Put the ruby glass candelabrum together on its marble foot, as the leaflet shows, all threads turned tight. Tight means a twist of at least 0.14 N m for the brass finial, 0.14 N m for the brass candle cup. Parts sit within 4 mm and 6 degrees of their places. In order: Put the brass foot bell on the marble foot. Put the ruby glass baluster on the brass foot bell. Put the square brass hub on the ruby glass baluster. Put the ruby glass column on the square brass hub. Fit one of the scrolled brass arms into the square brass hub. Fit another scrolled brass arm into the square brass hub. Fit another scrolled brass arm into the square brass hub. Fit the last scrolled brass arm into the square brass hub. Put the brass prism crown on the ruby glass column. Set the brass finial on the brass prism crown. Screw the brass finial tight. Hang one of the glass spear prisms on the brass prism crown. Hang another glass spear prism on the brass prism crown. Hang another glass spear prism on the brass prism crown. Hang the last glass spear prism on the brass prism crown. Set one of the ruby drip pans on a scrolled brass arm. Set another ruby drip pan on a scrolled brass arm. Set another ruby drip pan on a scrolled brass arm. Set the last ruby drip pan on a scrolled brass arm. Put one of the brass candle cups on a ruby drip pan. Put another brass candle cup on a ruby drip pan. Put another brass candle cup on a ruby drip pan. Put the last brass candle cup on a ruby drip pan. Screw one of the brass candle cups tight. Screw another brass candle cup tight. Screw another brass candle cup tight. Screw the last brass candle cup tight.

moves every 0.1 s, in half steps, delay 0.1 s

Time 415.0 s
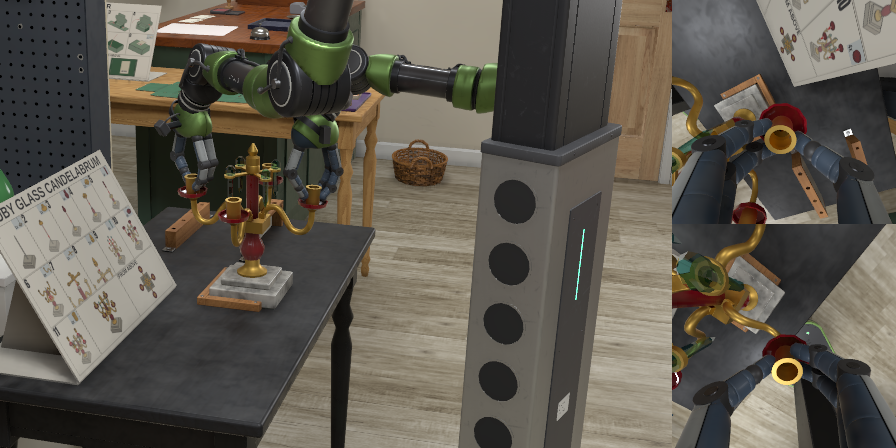C518 R491633696498600501594502535015t500484645i512515646m488518647e592573676 L435633709503600499428503569013t500514644i512480646m488490645e490568623

R501496497499558503500t500523489i500485494m500479491
Ri500487494
R502498496501512502500i500491496m500478491
Li500528486
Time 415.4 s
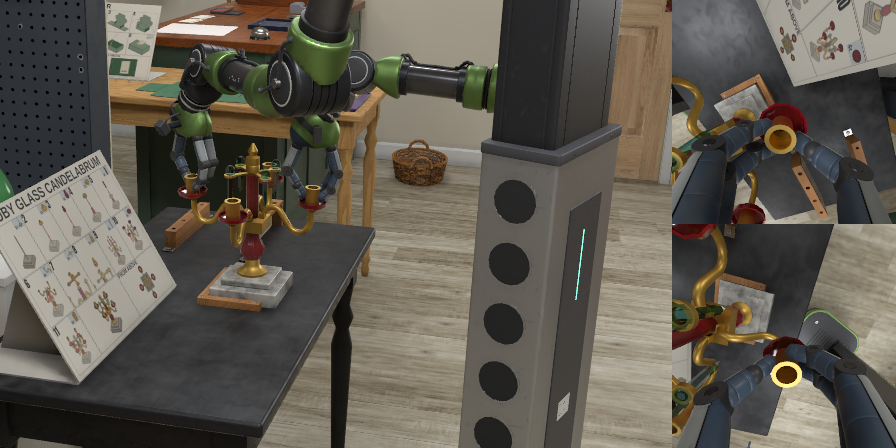C518 R491633696497600501599503511013t500484645i512510644m488519647e594572677 L435633709503600499428503569012t500514644i512480646m488490645e490568623

Rt500521490i500494497
hold
Lt500491497i500515495m500502499
Lt500499500i500500501m500500501
Lt500502500i500499500m500498500
Lt500503500i500498500m500497500
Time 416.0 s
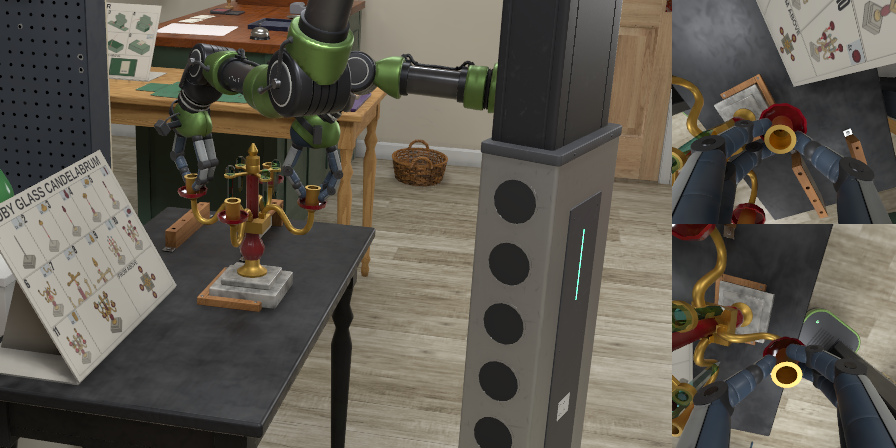C518 R491633696496600501599503511013t500484645i512511644m488519647e595572677 L435632709503600499428503569015t500515644i512478647m488489646e490568623

Lt500504500i500498499m500496499
Lt500508500i500494499m500488500
Lt500509501i500493500m500485501
Li500495500m500485501
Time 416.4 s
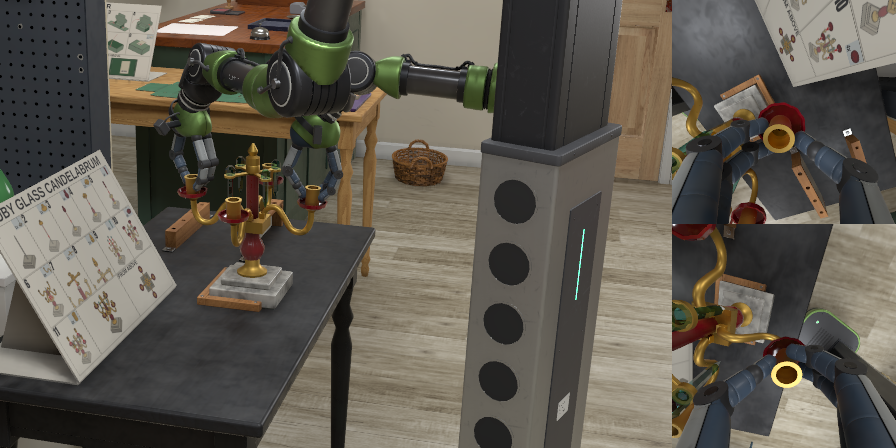C518 R491633696497600501599503511013t500484644i512511644m488519647e595572677 L435632709503600499428503569026t500521644i512474646m488482645e490568623

R502498499 Lt500505501i500501500m500492501
Rm500477490 Lm500499501
L503490498m500502500
L503470498
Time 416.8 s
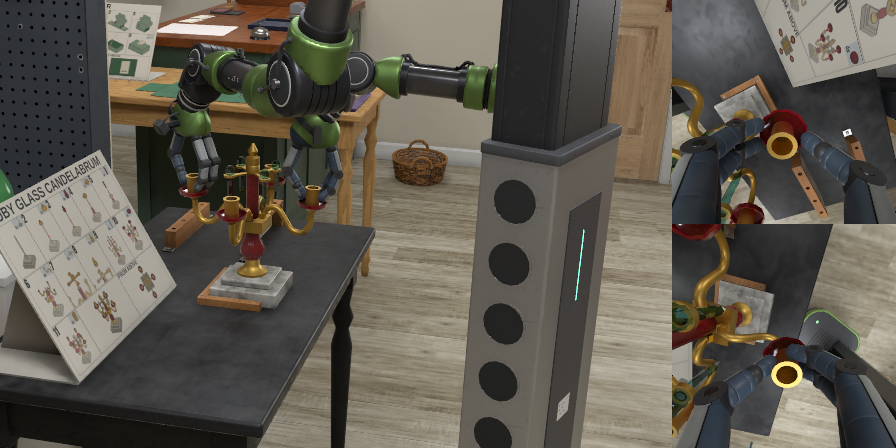C518 R491633695497600501599503511013t500484644i512511644m488519647e595572677 L435632709503600499428503569038t500527645i512472647m488472647e490568623

L504450495500496500500
L506436488499490498500
L518430470498478497500
L534426444497462495500
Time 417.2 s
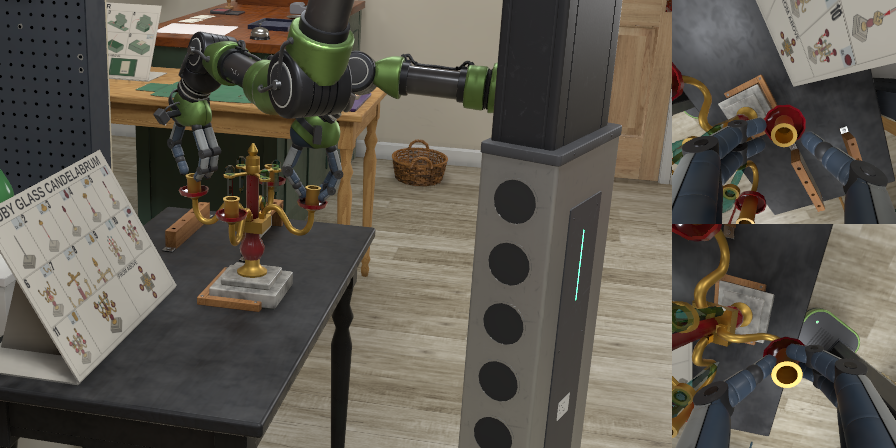C518 R491633696497600501599503511013t500484644i512511644m488519647e595572677 L435625708503600499426503567037t500527645i512473647m488473646e491569621

L549434417497448495500
Rt500522490m500476489 L560450397497438495500
L565474387496434498500
L570496383498434501500
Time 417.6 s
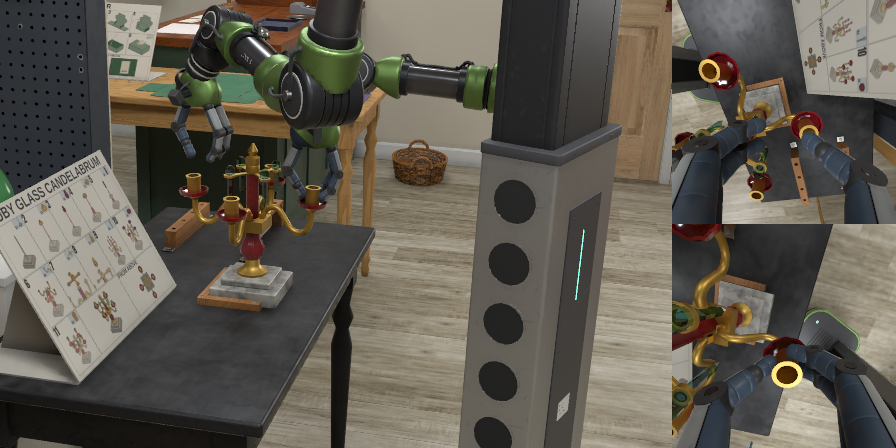C518 R491633696497600500599503511013t500484644i512511644m488519647e595572677 L443615695506600500410506543037t500527645i512473647m488473646e498573611

L566518388501434504500
L560536397503436508500
L547546421503448508500
L529552451502466506500
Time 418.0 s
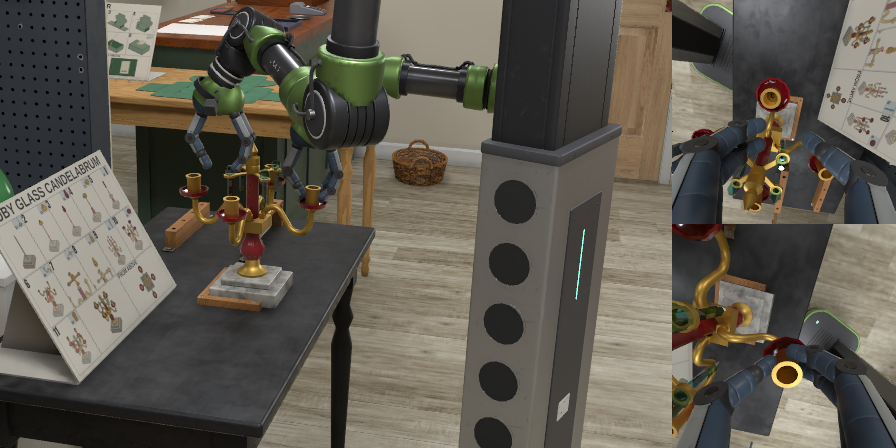C518 R491633696497600501599503511013t500484644i512511644m488519646e595572677 L454618678503600503400503508037t500527645i512473647m488473646e506575596

L514542475501482502500
L506526491
L503510498
hold
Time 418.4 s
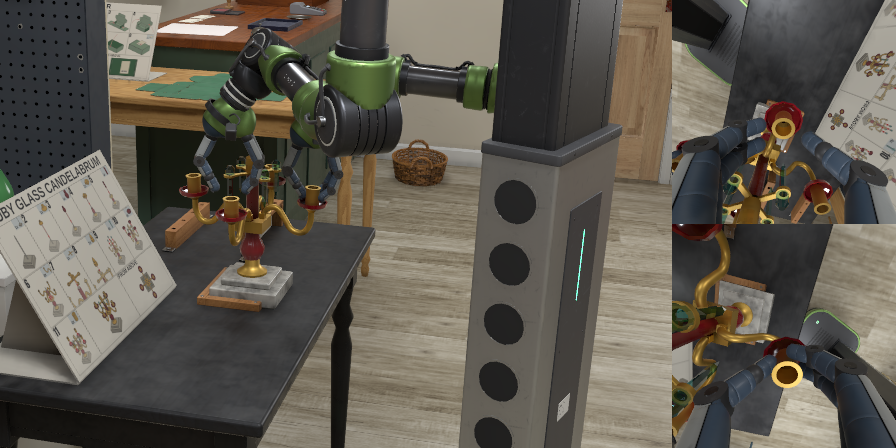C518 R491633696497600501599503511013t500485644i512511644m488519646e594572677 L456624673501600504400502496037t500527645i512473647m488473646e507575593

hold
hold
Rt500521490i500493498m500475489 L500516500
L498534501498502501500
L498546501
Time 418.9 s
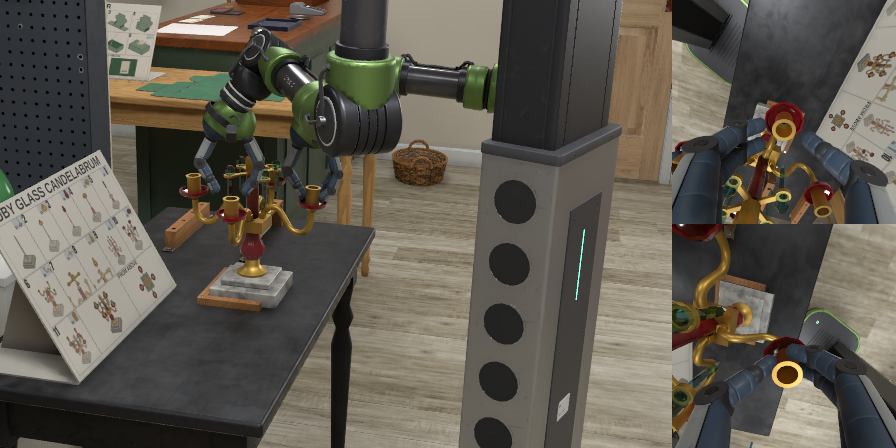C518 R491633696497600501599503511013t500485644i512511645m488519646e595572677 L456625673502600504400502496037t500527645i512473647m488473646e507575593

L500544500
L502532499
hold
hold
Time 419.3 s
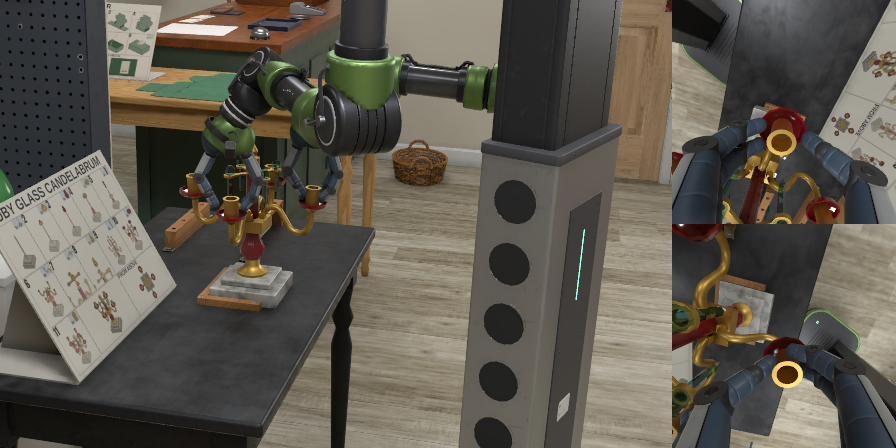C518 R491633696497600501599503511013t500485644i512511645m488519646e595572677 L456632674501600503400501497037t500527645i512473647m488473646e507575593

Rt500520491i500494497
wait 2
Lt500492500i500508500m500508500
Lt500488500i500512500m500511500
Li500512500m500511500
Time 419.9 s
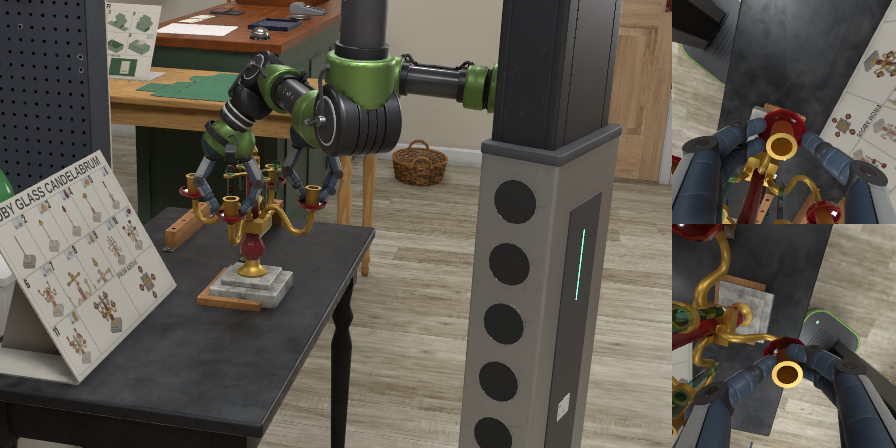C518 R491633696497600501599503511013t500485644i512511645m488519646e595572677 L456633674501600503400501497031t500524645i512476647m488476646e507575593

Lt500494498i500505499m500504499
Lt500488494i500509496m500510496
Lt500479489i500515493m500516493
L502498499501512502500t500478490i500516493m500518493
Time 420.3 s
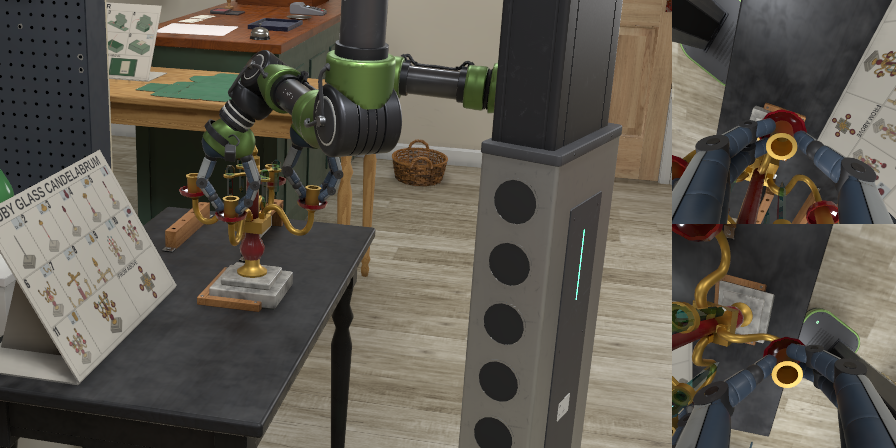C518 R491633696497600501599503511013t500485644i512511645m488519646e595572677 L456633674501600503400501497017t500517644i512483646m488482646e507575593

L502498499501534502500i500517493m500518493
L502498499501564502500t500480491
L502498499502592503500
L503498501502602503500
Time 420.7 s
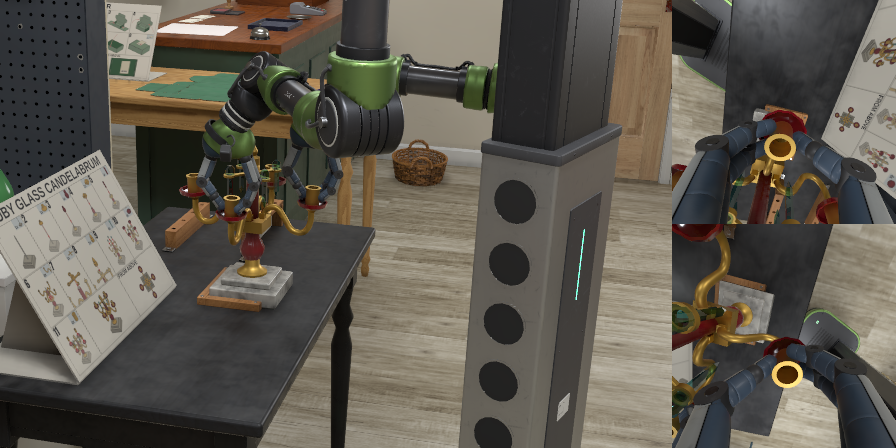C518 R491633696497600501599503511013t500485644i512511645m488519646e595572677 L456633674502600503402501519015t500516644i512484646m488483646e509575590

L503498498503596505500
L501496497502572506500
L501496494502542503500i500519492m500513494
Rm500474488 L501496494501520502500
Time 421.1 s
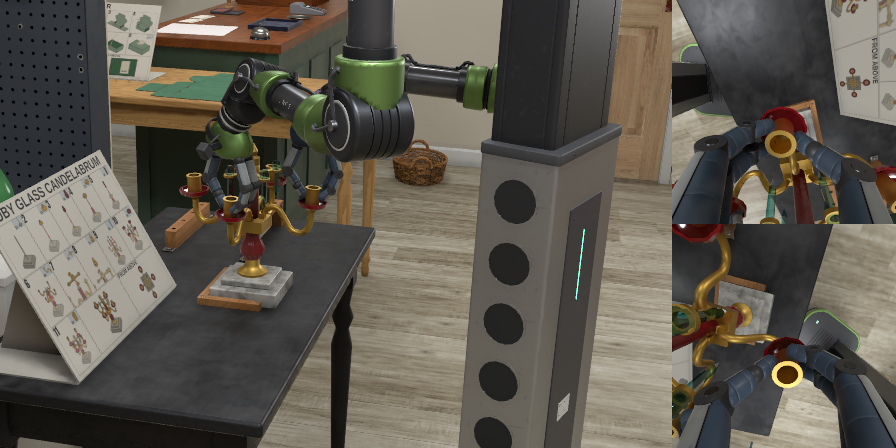C518 R491633696497600500599503511013t500485644i512511645m488519646e595572677 L456633675501600503422499563015t500516644i512482646m488486645e511575586

hold
Li500521492m500510496
hold
hold
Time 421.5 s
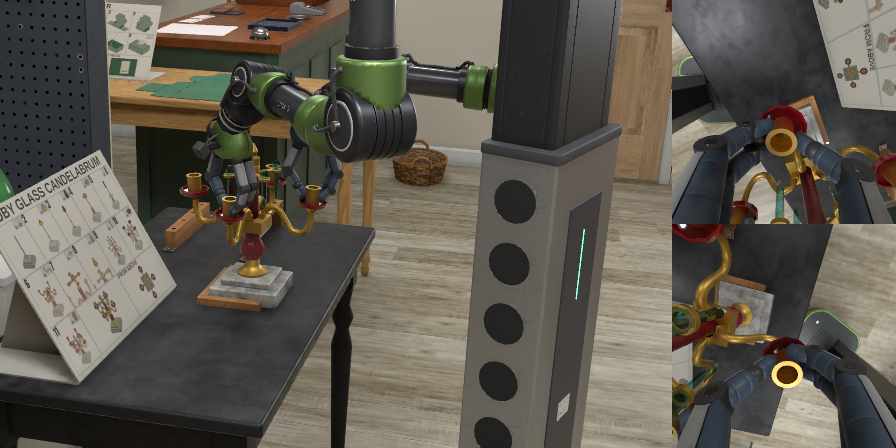C518 R491633696497600500599503511013t500485644i512511645m488519646e595572677 L456633675501600504426498567014t500516644i512481646m488488645e512575586

L503496491
L506496491
L508496490
L508496490
L508498490
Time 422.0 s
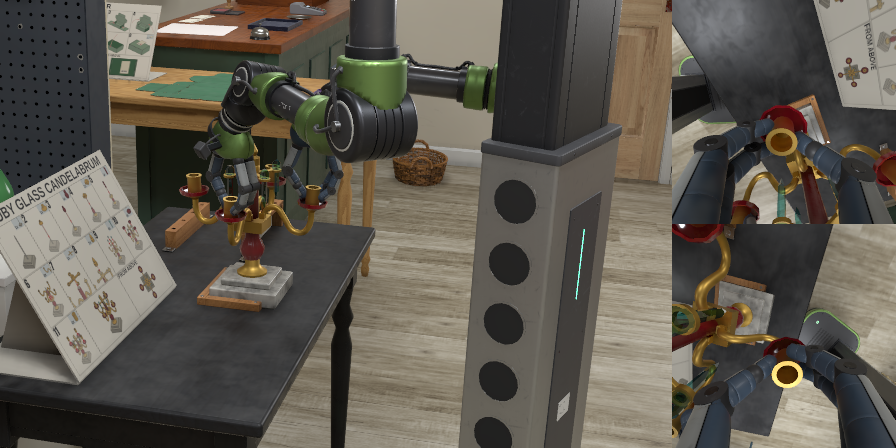C518 R491633696497600501599503511013t500485644i512511645m488519646e595572677 L457633675501600504426498567014t500516644i512481646m488488645e512575585

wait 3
Rt500516494i500496499m500480492 Lt500485494i500516494m500506497
Rt500505499i500499500m500493498 Lt500495498i500506498m500502499
Rt500499500i500501500m500501500 Lt500501500i500499500m500499500
Rt500498500i500502500m500502500 Lt500502500i500498500m500498500
